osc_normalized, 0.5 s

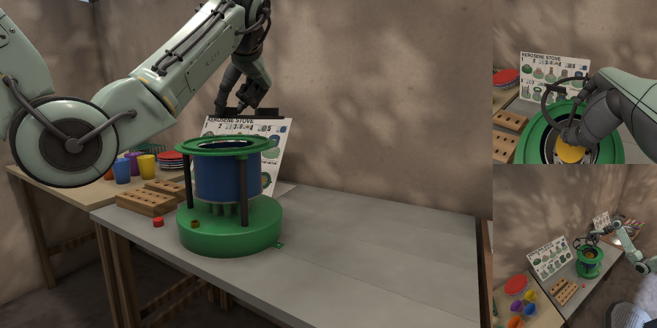R 674 45 322, 0 57 -82, 100 -1 -1, 34, tips 20 19 148, 19 91 150, 8 54 76, -14 52 68. Base. Camera 147 -411 357, 76 60 -25, 61 -79 -3

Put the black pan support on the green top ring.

[0.000, 0.000, 0.000, 0.000, 0.000, 0.000, 0.67, 0.000, 0.000, 0.000, 0.000, 0.000, 0.000, 0.000, 0.000, 0.000, 0.000, 0.000, 0.000, -0.533, -0.001, 0.002]
